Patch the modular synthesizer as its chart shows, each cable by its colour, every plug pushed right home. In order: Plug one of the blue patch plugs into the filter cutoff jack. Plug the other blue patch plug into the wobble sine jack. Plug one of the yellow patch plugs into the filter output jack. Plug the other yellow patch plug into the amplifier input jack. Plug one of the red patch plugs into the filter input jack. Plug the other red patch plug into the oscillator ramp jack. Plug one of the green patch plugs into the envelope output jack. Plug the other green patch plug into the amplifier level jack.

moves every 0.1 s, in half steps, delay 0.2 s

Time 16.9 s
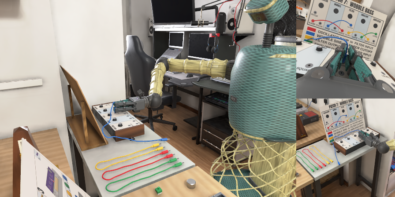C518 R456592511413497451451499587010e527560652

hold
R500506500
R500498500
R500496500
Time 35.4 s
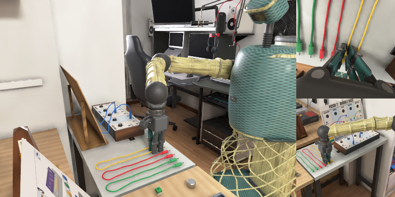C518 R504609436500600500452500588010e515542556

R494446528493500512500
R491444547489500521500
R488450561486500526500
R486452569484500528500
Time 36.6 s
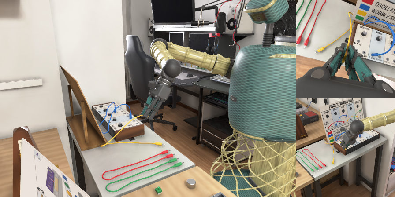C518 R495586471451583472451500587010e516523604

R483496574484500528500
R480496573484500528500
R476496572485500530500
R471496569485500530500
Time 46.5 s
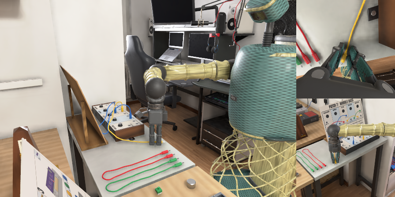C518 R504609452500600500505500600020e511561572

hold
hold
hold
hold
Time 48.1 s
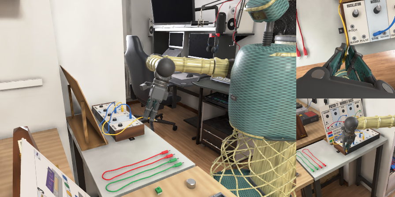C518 R497589474466594490493508599010e510547597

R475492578495492530500e520500600
R475496578493492530500
R471494577493492530500
R469496575493492532500
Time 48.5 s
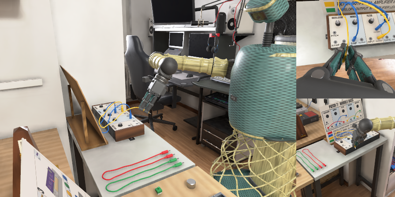C518 R491586491447583483485511598010e514546618

R464496574493490532500
R461496571493490530500e541524593
R460496571493492530500e544530590
R459496569493492530500e548530587
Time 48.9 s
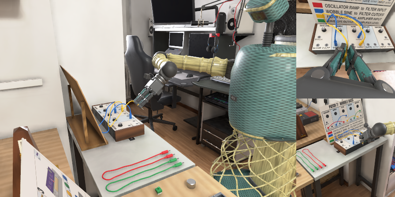C518 R484585508430567475476511596010e521548640

R457494568493490532500e552532586
R455494568493490532500e555534585
R455498568493492532500e556538581
R453498569493492530500
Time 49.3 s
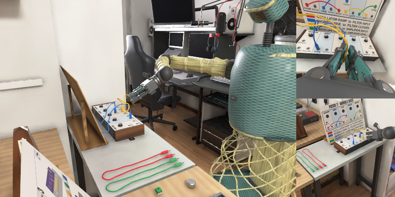C518 R474584523419548466467510594010e531554659

R452494565491492531500
R453496561491490533500
R451500543491490533500
R449506520493490532500
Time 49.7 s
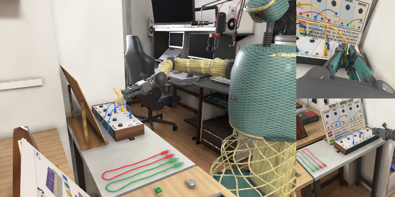C518 R464582537413526459459506591010e543562675

R452514497494492528500
R461520485495494522500
R476520485495498514500
R487516491
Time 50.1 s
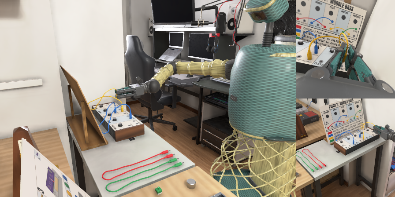C518 R453584541412505452452500588010e548571680

R497508495499500502500
hold
hold
hold
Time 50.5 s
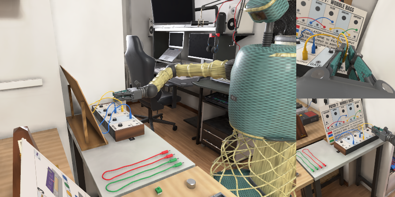C518 R451587539412500452452500588010e547577678

hold
hold
hold
hold
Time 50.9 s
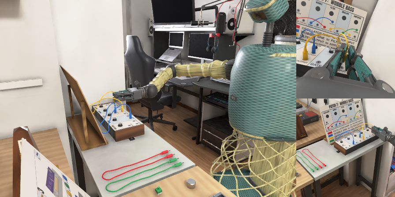C518 R451587539412500452452500588010e547577678

hold
hold
hold
hold
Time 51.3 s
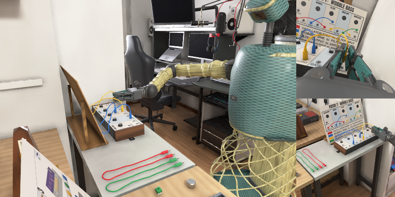C518 R451587539412500452452500588010e547577678

R500500500
R500504502
R500506502
R500508502
R500508500
R500510500
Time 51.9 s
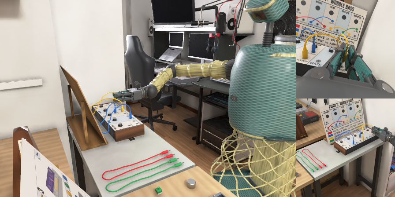C518 R451588539412500452452500588010e547577678

R500508500
R500506500
R502504500
R500504498
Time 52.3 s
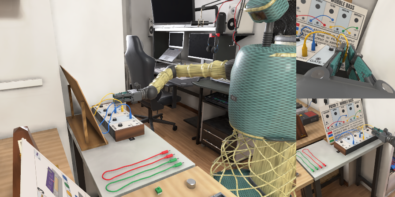C518 R451590540412500452452500588010e547578678

hold
hold
R500506498
R500510498
R500516498
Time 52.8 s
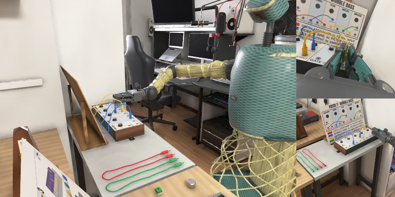C518 R451591540412500452452500588010e548579678

R500520498
R500520498
R500522498
hold
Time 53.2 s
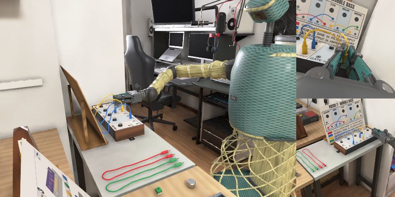C518 R451592540412499452452499588010e548580678

hold
R500506498
R500498498
hold
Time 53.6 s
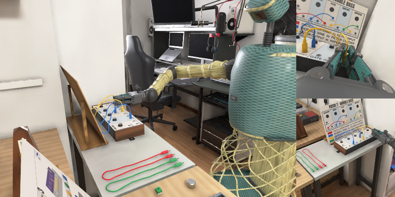C518 R451593540412499452452499588010e548581678

hold
R500498498500500500510
R500498498500500500509
hold
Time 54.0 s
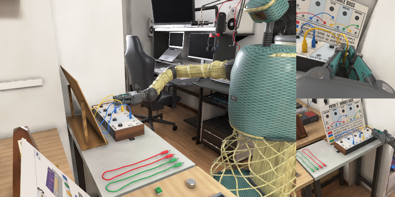C518 R451593540412500452452500588010e548580678

hold
R502498500
hold
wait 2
R509498504
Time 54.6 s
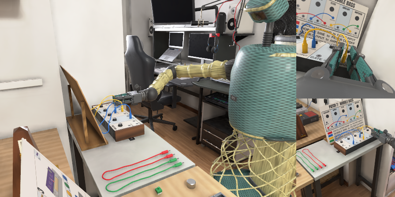C518 R451593540412500452452500588019e548580678

R523494509500500500507
R542486504501500498500e517494519
R558480492504500493500
R567478463507500488500
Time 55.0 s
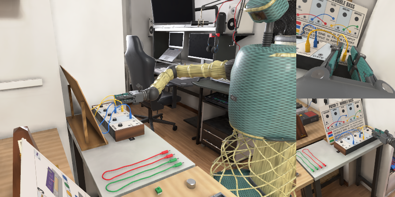C518 R454592541412500452452500588026e549579679

R569476436510498483500
R565480419513498478500
R560484414515500476500
R554488409514500472500
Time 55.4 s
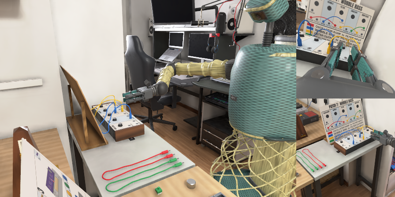C518 R467588534413510451451499587026e547573678

R548492408515500470500e431452410
R548494408518500471500
R548496408518500471500
R548496406515500470500
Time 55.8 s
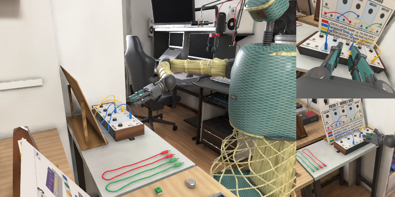C518 R480585513418535454451500587026e533563662

R546492407515500470500
R546492407518500471500
R543492405518500471500e461460380
R541494404515500470500
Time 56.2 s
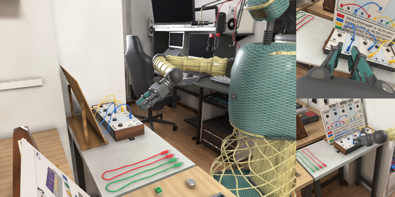C518 R489585495427554459451500587026e520552639

R539494406515500470500
R537492407516498472500
R537500407516498472500e486484382
R530508411516500472500e490498383
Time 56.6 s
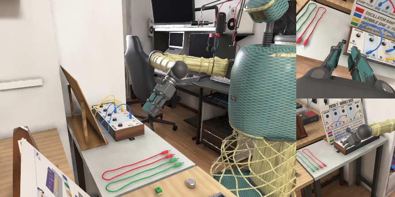C518 R500583472443576468451499587026e513543612

R525516414515500470500
R521522415515500470500
R519526415516500472500
R517528416518498471500
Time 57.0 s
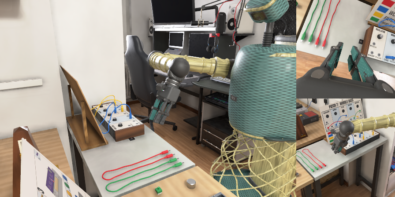C518 R506585452462590479450500587026e511542587

R517528418516498472500e514524388
R517528418516500472500e520528393
R516528422514500472500e524528394
R515532435511500477500e524526410
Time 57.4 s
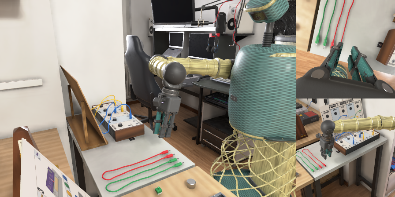C518 R510592434484598491449499586026e513545562

R511534452508500484500e520526438
R505530476504500493500e511524467
R502522491e503512487
R500510500500500500500e500506500
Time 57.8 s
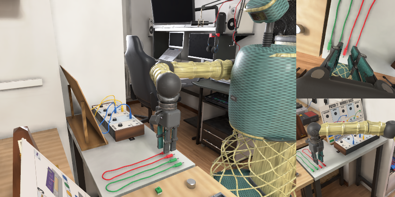C518 R513599421500600500449500586026e518551542

hold
R500500500
hold
hold
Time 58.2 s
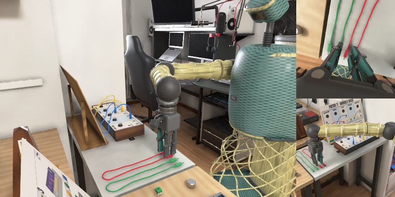C518 R513601421500600500449500586026e519553541

hold
hold
hold
R500500502
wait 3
R499510504500500500494
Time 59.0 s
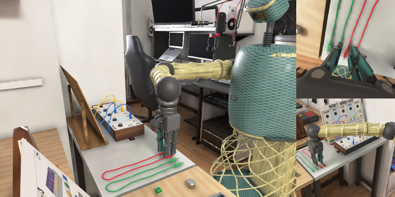C518 R513601421500600500449500586026e519553541

R498524509500502500500
R496532509
R498532507
R499524502
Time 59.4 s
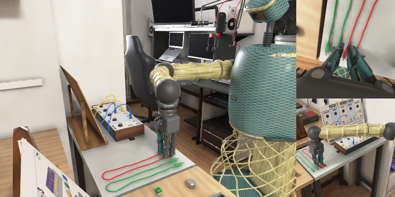C518 R513604422500600500450500587020e518554542

R500514500
R500506500
hold
hold
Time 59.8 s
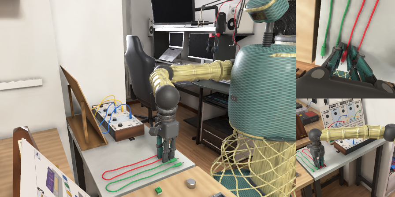C518 R512609423500600500450500587020e518557543

R500504500500500500480
hold
hold
hold
hold
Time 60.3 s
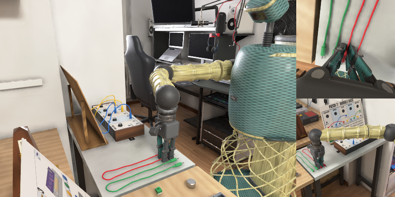C518 R512609423500600500450500587010e518557543

hold
R500490500
R499476502
R497458513498500507500
R492446529493500514500
R487446548488500519500
